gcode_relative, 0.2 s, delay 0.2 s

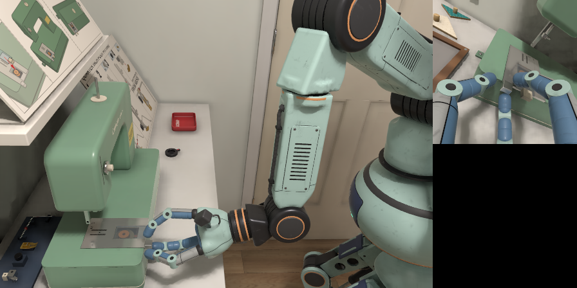R 447 387 78, 90 33 -27, 34 -94 -1, 26, tips 0 -21 147, 18 10 146, -18 10 146. Base. Camera 226 793 576, 22 -83 -52, -96 -29 5

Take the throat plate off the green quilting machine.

G91 G1 X0.0 Y0.0 Z0.0 A0.0 B0.0 C0.0 S8.7
M100 (thumb) 0.0 3.0 0.0
M100 (index) -3.1 -1.4 0.2
M100 (middle) 3.1 -1.9 0.2
